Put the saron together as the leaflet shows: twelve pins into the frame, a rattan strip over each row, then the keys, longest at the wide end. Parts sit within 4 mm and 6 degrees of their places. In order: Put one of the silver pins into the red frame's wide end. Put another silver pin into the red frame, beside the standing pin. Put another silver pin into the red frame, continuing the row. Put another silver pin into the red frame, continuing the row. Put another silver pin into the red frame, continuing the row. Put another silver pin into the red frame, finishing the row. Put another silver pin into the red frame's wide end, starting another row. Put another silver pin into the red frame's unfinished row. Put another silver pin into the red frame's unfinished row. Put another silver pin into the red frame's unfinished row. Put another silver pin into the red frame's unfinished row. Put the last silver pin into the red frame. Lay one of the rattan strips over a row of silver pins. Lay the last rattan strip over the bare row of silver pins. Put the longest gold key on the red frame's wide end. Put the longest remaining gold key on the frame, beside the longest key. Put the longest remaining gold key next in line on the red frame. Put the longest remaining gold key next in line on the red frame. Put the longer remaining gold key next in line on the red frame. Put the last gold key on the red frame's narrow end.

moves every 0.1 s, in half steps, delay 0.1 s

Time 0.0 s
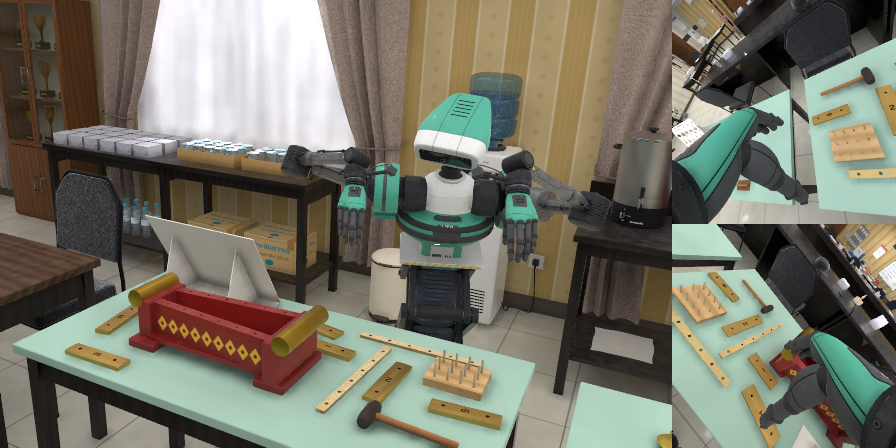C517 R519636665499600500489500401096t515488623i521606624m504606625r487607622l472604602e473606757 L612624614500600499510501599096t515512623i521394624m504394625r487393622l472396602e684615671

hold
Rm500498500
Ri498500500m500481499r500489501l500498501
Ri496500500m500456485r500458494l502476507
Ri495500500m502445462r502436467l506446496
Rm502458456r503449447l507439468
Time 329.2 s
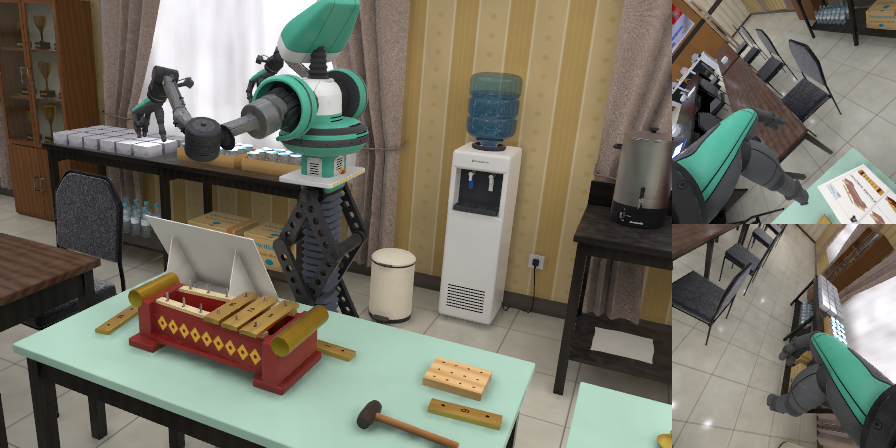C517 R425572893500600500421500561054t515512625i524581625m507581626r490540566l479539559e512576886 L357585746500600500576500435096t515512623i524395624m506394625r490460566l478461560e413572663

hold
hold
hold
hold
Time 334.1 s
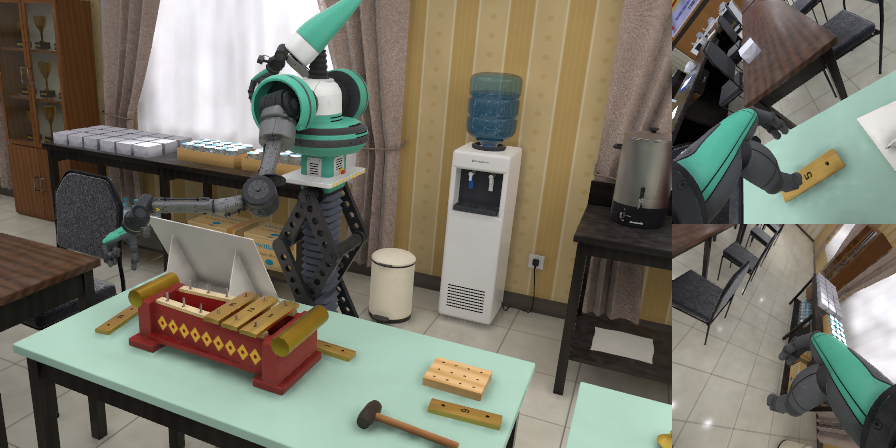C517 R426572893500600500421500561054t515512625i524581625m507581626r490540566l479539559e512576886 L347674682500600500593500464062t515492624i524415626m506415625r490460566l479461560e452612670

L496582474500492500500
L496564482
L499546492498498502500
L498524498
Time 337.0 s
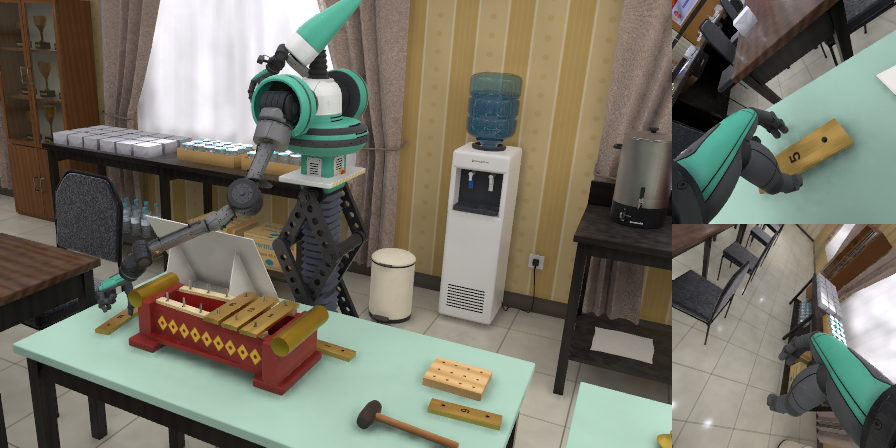C517 R426572893500600500421500561054t515512625i524581625m507581626r490540566l479539559e512576886 L345703673500600500595500470065t515493624i524413626m506413625r490460566l479461560e439616680

L500510500
L500510500
L500510500
L500512500
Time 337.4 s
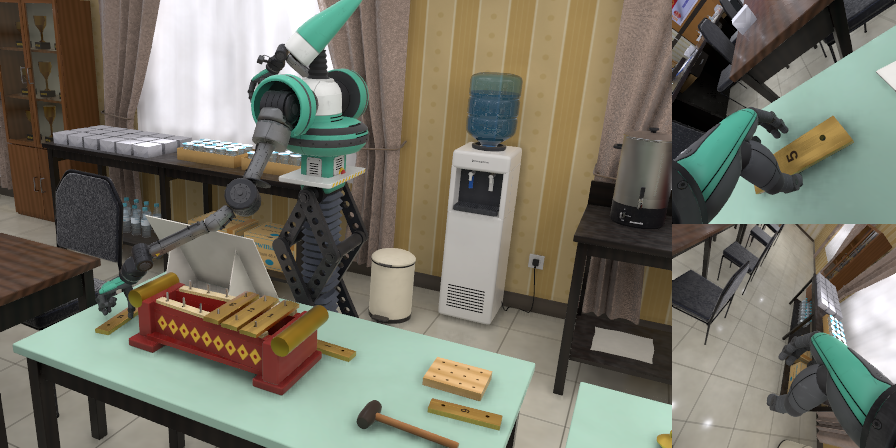C517 R426572893500600500421500561054t515512625i524581625m507581626r490540566l479539559e512576886 L345706673500600500595500470065t515493624i524413626m506413625r490460566l479461560e438617681

L500510500
L500508500
L500506500
L500506500
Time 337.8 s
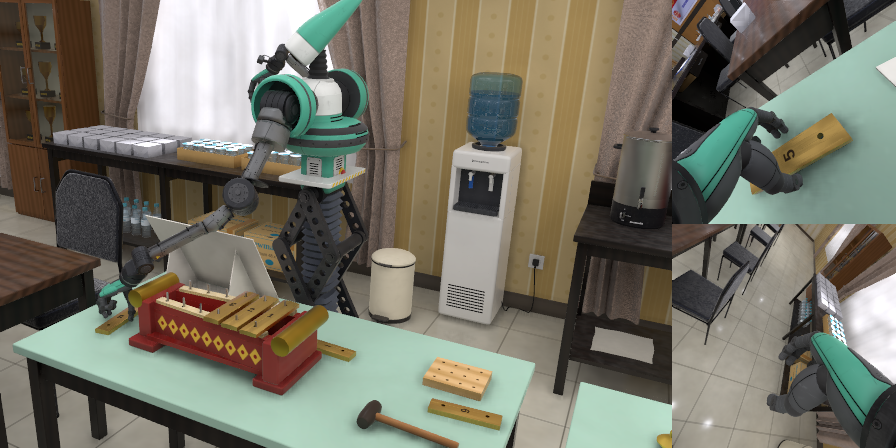C517 R426572893500600500421500561054t515512625i524581625m507581626r490540566l479539559e512576886 L345708673500600500595500470065t515493624i524413626m506413625r490460566l479461560e436617683

L500506500
L500506500
L500504500
L500504498
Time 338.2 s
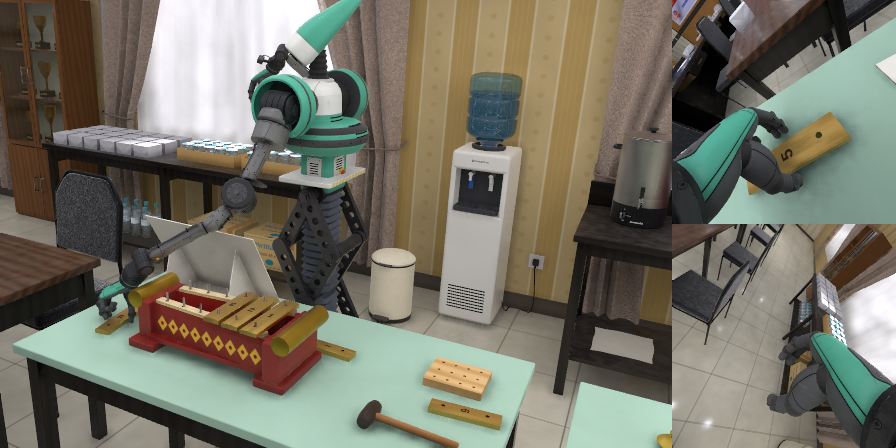C517 R426572893500600500421500561054t515512625i524581625m507581626r490540566l479539559e512576886 L345709673500600500595500470065t515493624i524413626m506413625r490460566l479461560e435617684

L502506498
L500500500
hold
hold
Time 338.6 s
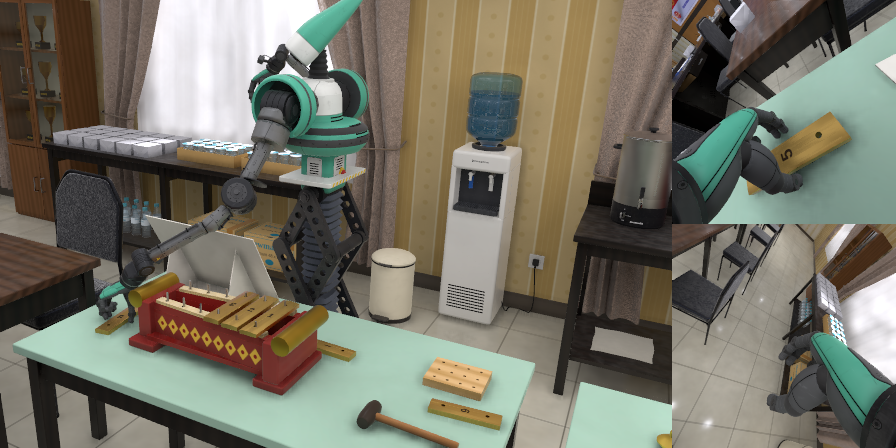C517 R426572893500600500421500561054t515512625i524581625m507581626r490540566l479539559e512576886 L345709673499600500595501470065t515493624i524413626m506413625r490460566l479461560e434617684

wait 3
Lt500496500i500503500m500503500
Lt500495500i500504500m500505500
Lt500495500i500504500
Lt500495500i500505500m500505500
